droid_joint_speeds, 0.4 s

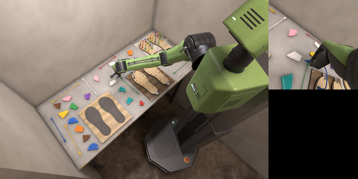R joints 0 33 92 -88 70, 396 -452 79, -17 4 -99, 32 -94 -9, 0, tips 15 37 124, 16 53 126, 7 44 68, -10 41 60. Torso joints 846. Base. Camera 451 259 1105, -12 -48 -87, -97 22 1

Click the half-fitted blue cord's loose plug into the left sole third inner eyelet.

[-0.25, 0.06, 0.20, 0.44, -0.43, 1.00, 0.000, 0.000, 0.000, 0.000, 0.000, 0.000, 0.000, 0.000, 0.000, 0.000, 0.000, 0.000, 0.000, 0.000, 0.000, 0.000]
